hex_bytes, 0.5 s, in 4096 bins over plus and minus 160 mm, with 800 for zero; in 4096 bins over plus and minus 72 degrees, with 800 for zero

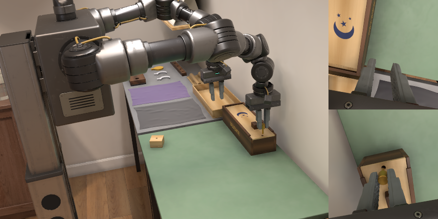R 288 637 1231, 0 100 0, -98 0 -19, 15. L 152 594 1430, 2 100 2, -98 2 -19, 25. Base. Camera 749, -4 40 91, 99 10 0

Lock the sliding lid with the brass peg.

7FE7FB891800800800FFB800800800800800800C58800800800
